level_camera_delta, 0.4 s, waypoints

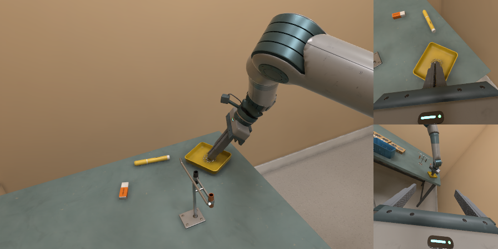R 661 317 849, -92 37 -13, -29 -40 87, 128. L 57 616 744, -55 83 3, 4 0 100, 3. Camera 1493, -3 55 83, 100 5 0

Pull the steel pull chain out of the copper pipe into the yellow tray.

R500500500500500500500 L500501500500500500537
